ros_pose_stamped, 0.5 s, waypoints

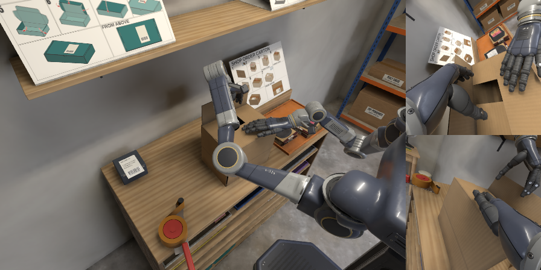R 463 -2 190, 15 39 -91, 65 66 39, 29, tips 56 104 74, 27 143 97, 4 153 103, -17 142 100, -40 120 88. L 612 53 316, 0 -1 -100, -23 97 -1, 92, tips 15 7 124, 21 -100 126, 4 -100 125, -12 -101 121, -27 -97 106. Base. Camera 74 647 932, 55 -45 -70, -63 -78 0
right_pose: {position: {x: 0.4625, y: -0.0018, z: 0.1903}, orientation: {x: -0.356, y: -0.910, z: -0.213, w: 0.001}}
right_gripper: {position: 0.0292}
right_thumb: {thumb_x: 0.0558, thumb_y: 0.1039, thumb_z: 0.0744}
right_index: {index_x: 0.0267, index_y: 0.1431, index_z: 0.0969}
right_middle: {middle_x: 0.0041, middle_y: 0.1531, middle_z: 0.1026}
right_ring: {ring_x: -0.0174, ring_y: 0.1422, ring_z: 0.1005}
right_little: {little_x: -0.0396, little_y: 0.1200, little_z: 0.0880}
left_pose: {position: {x: 0.6123, y: 0.0526, z: 0.3156}, orientation: {x: -0.113, y: 0.994, z: -0.003, w: 0.001}}
left_gripper: {position: 0.0919}
left_thumb: {thumb_x: 0.0150, thumb_y: 0.0067, thumb_z: 0.1243}
left_index: {index_x: 0.0207, index_y: -0.1005, index_z: 0.1256}
left_middle: {middle_x: 0.0040, middle_y: -0.1001, middle_z: 0.1250}
left_ring: {ring_x: -0.0123, ring_y: -0.1010, ring_z: 0.1213}
left_little: {little_x: -0.0272, little_y: -0.0971, little_z: 0.1060}
base: {forward: 0.0000, left: 0.0000, turn_left: 0.000}

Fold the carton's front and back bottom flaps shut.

right_pose: {position: {x: 0.4613, y: -0.0022, z: 0.1860}, orientation: {x: -0.359, y: -0.910, z: -0.204, w: 0.012}}
right_index: {index_x: 0.0267, index_y: 0.1430, index_z: 0.0976}
right_middle: {middle_x: 0.0044, middle_y: 0.1533, middle_z: 0.1027}
right_ring: {ring_x: -0.0182, ring_y: 0.1405, ring_z: 0.1022}
right_little: {little_x: -0.0405, little_y: 0.1182, little_z: 0.0898}
left_pose: {position: {x: 0.6240, y: 0.0837, z: 0.3576}, orientation: {x: -0.369, y: 0.929, z: 0.005, w: -0.004}}
left_gripper: {position: 0.0921}
left_thumb: {thumb_x: 0.0146, thumb_y: 0.0060, thumb_z: 0.1249}
left_index: {index_x: 0.0207, index_y: -0.1000, index_z: 0.1249}
left_ring: {ring_x: -0.0123, ring_y: -0.1011, ring_z: 0.1213}
left_little: {little_x: -0.0279, little_y: -0.1010, little_z: 0.1040}
base: {forward: -0.0001, left: -0.0001, turn_left: 0.000}
